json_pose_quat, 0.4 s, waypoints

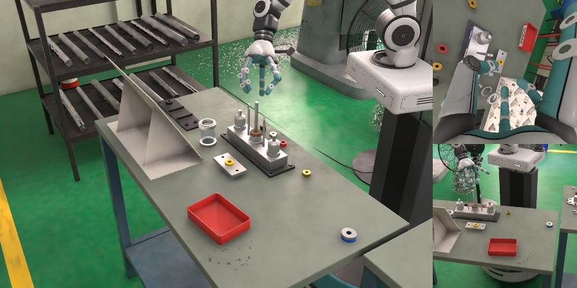R 530 32 236, 28 56 -77, 96 -21 20, 49, tips 0 -33 147, 113 -37 129, 19 26 146, -19 26 147, -113 -36 129. Base. Camera 906 1273 857, -16 -83 -54, -98 21 -3
{"arm": {"position": [0.530, 0.032, 0.236], "rotation": [0.129, -0.714, -0.614, -0.310], "gripper": 0.049, "thumb": [0.000, -0.033, 0.147], "index": [0.113, -0.037, 0.129], "middle": [0.019, 0.026, 0.146], "ring": [-0.019, 0.026, 0.147], "little": [-0.113, -0.036, 0.129]}, "base": [0.000, 0.000, 0.000]}

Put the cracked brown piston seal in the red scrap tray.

{"arm": {"position": [0.531, 0.030, 0.085], "rotation": [0.130, -0.714, -0.614, -0.309], "index": [0.113, -0.036, 0.129], "middle": [0.019, 0.026, 0.147], "ring": [-0.020, 0.026, 0.147]}}
